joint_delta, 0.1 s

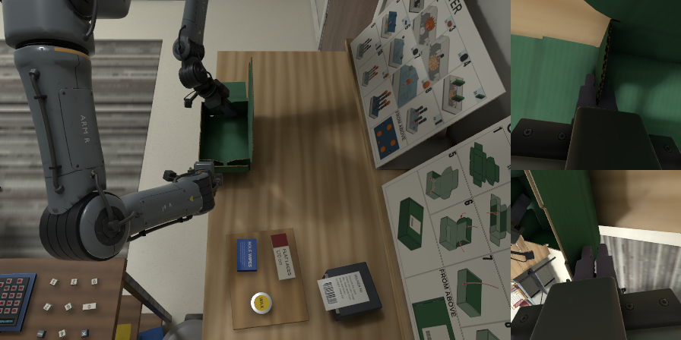R joints 9 60 -72 101 -26 -3 99, 199 -192 884, -1 60 -80, 1 -80 -60, 8. L joints 32 23 -126 83 30 -61 98, 258 112 802, 54 1 -84, 2 -100 0, 7. Torso joints 667. Base. Camera 316 -733 1831, 2 51 -86, 100 -1 1

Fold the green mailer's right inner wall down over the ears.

R543469495469473522518538 L497492490485510503501494 T499 B500500500
